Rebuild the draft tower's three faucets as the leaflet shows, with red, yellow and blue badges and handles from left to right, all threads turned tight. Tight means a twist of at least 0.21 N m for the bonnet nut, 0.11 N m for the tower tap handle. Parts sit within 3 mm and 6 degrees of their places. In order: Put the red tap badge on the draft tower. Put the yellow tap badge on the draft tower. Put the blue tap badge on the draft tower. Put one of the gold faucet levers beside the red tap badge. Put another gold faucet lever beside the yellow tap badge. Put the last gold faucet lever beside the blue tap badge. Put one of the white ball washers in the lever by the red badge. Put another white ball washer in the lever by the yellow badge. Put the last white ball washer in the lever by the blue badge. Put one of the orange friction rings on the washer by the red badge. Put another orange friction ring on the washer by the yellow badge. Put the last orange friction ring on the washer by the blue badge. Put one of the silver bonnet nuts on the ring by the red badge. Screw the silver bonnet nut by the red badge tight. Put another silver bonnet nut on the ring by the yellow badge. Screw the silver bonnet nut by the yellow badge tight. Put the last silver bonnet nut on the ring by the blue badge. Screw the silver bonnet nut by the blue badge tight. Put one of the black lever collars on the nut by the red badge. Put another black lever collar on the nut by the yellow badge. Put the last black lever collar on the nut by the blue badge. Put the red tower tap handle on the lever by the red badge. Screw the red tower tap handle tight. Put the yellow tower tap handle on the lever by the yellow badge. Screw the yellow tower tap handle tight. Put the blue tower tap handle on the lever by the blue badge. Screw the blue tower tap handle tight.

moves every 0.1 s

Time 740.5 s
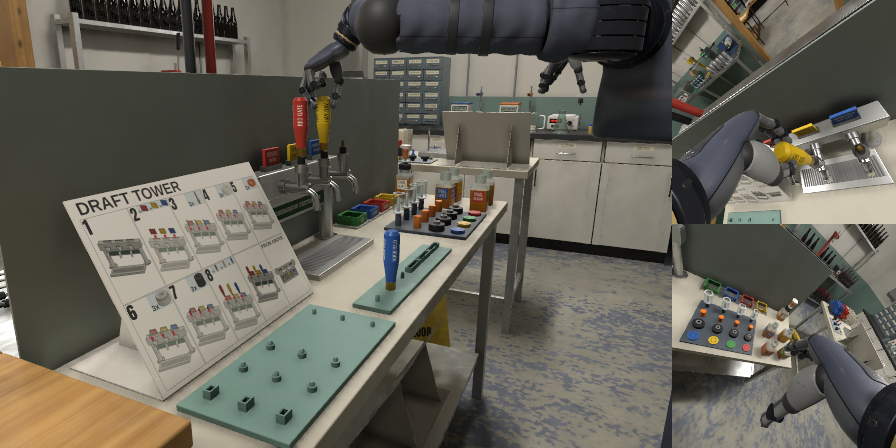C515 R659503616500600500435500576096t515488623i521606624m504606625r487607622l472604602e750479578 L494510553502600499595497470024t516473624i524435625m506433625r490460560l478460554e520477466

L500500499500553500500
L500500500501553499500r500499498l500499498
L500500500501551499500
L500500500501551500500
L499500500501551500500r500499499e500503509
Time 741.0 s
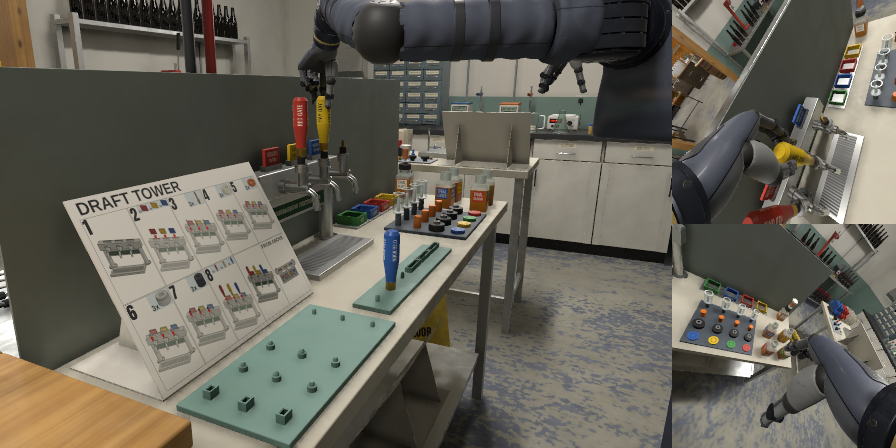C515 R659503616500600500435500576096t515488623i521606624m504606625r487607622l472604602e750479578 L494510552501600497530497405024t516473624i524435625m506433625r490459557l478459552e519481456

L500500501500551499500
L500500501500550499500
L500500502501546499500r500498499l500500499
L500500502501539499500t499485496i499507498m500507497r500499499
L501500502500526500500t499493498i499503499m500503499
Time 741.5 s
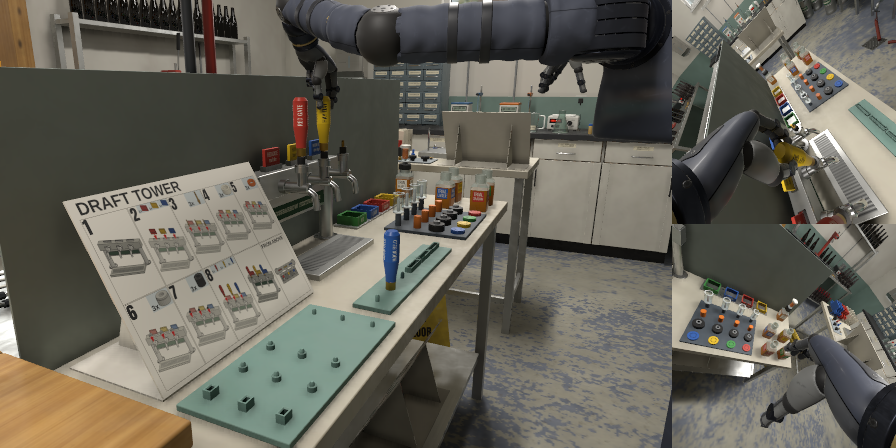C515 R659503616500600500435500576096t515488623i521606624m504606625r487607622l472604602e750479578 L494510552499600498454498411024t516474624i524436625m506434625r490457556l478458551e521481472

L501500502500512500500t499500500i500499500m500499500r500501501l500500501
L500500501500500500500t500501500i500498500m500498500r500501501
L500500501500491500500t499502500i500496500m500496500
L499500501500475500500t499502500i500496500m500495500e493503473
L499500500500458500500t499503500i500494500m500495500r500501502l500500501
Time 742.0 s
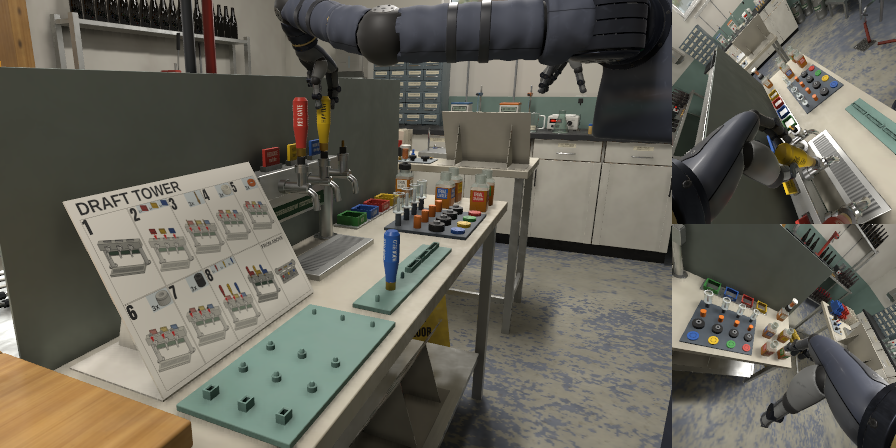C515 R659503616500600500435500576096t515488623i521606624m504606625r487607622l472604602e750479578 L494510553499600498449497414032t516478624i524433625m507431625r490458557l478458552e521481470

L500500499500450500500t499503499r500501504l501502505
L501500499501450500500t499501500l501501504
L501500500501452500500r500501506
L500500499500452499500i500499500l500500502
R499501501e500501500 L499499500500451499500r500500504e500499503
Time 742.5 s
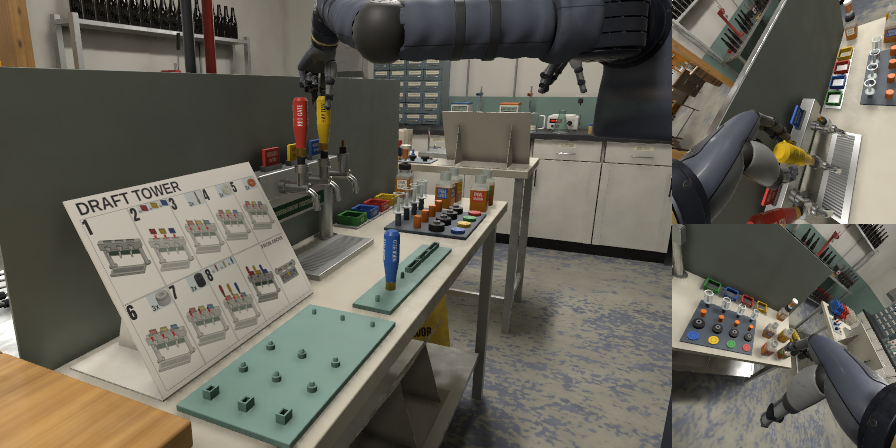C515 R659503616500600500435500576096t515488623i521606624m504606625r487607622l472604602e750479578 L494510552501600497542497409038t515480624i524427625m507427625r490460564l478460556e519481455

R499500500 L499499500500448500500l500500502
L500500500500445500500t500494500i500504500m500505500l501501503
R501500500 L501499501500444500500l501501502
L501500501499445500500t500495500i500504500m500505500
L501500500499450500500t500495500i500504500m500505500e508494541
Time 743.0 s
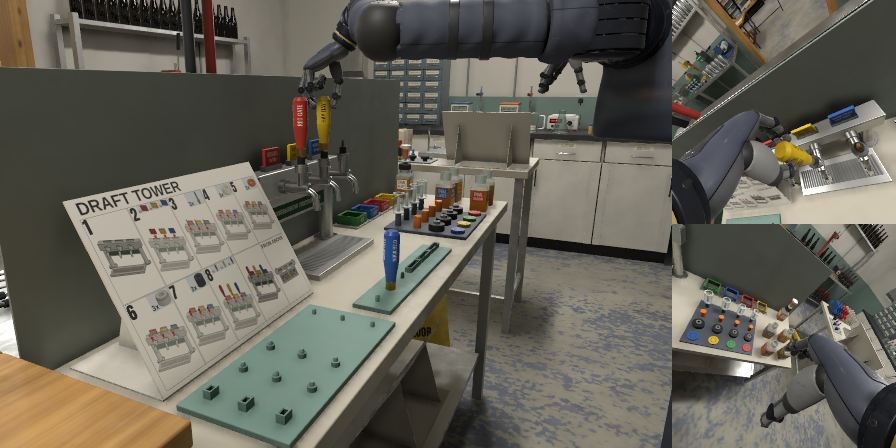C515 R659503616500600500435500576096t515488623i521606624m504606625r487607622l472604602e750479578 L494510552503600500597497475030t515475624i524430625m507431625r490460566l479461560e521480469

L501500499499459500500t501500500i500504500m500502500
L500500499499476500500i500504501m499500500
L501501499499494500500t501494499i499501500m499503499
L501500499499513500500t501486497i499503499m500506498r500500498l500500498
L500500499499528499500t501486496m500507497r500500497
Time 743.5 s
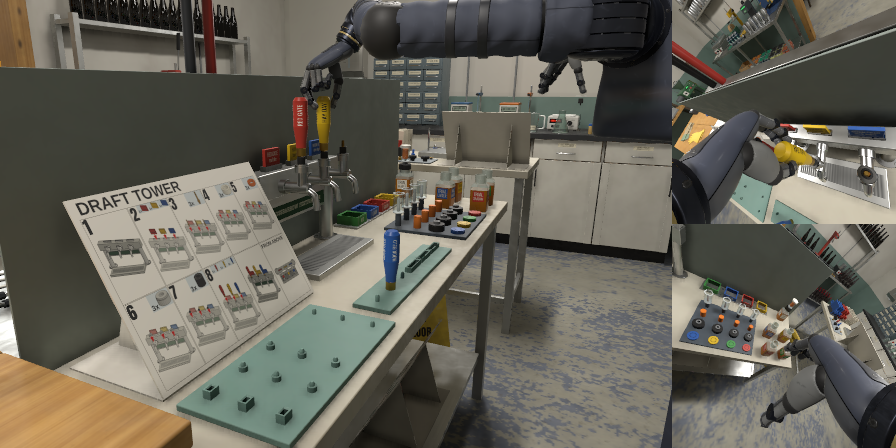C515 R659503616500600500435500576096t515488623i521606624m504606625r487607622l472604602e750478578 L494510552502600501599498515026t515473624i524432626m506432626r490460565l479461559e523478476

L500500500500541499500t500488497i499505499m500507498l501500497e491502467
L500500500500549500500t500487497i499507498m500508498r500500497
L500500500500552500500t500485496r500500497l501499498
L500500501500553499500t500483496i499508498m500509497l500500498
L500500501501552499500t500482495r500500497l500500498e498505475
